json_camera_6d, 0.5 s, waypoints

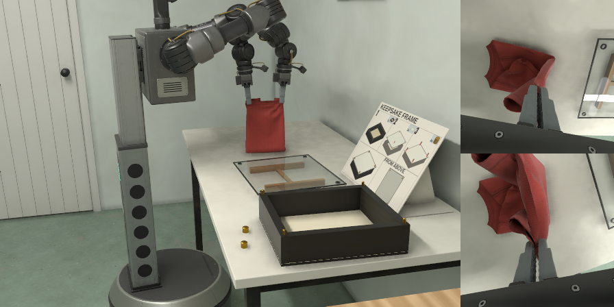R 80 -224 2129, 13 96 25, 1 25 -97, 6. L 221 -230 2129, -6 97 25, 1 26 -97, 4. Base. Camera 639, -4 -95 -29
{"right": {"position": [0.080, -0.224, 2.129], "rotation": [0.992, -0.125, -0.020, 0.012, 0.250, -0.968], "gripper": 0.006}, "left": {"position": [0.221, -0.230, 2.129], "rotation": [0.998, 0.052, 0.023, 0.009, 0.255, -0.967], "gripper": 0.004}, "base": [0.000, 0.000, 0.000]}

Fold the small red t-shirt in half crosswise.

{"right": {"position": [0.083, -0.218, 2.110], "rotation": [0.992, -0.109, -0.066, -0.036, 0.253, -0.967], "gripper": 0.007}, "left": {"position": [0.225, -0.223, 2.104], "rotation": [0.998, 0.060, -0.024, -0.039, 0.262, -0.964], "gripper": 0.002}, "base": [0.000, 0.000, 0.027]}
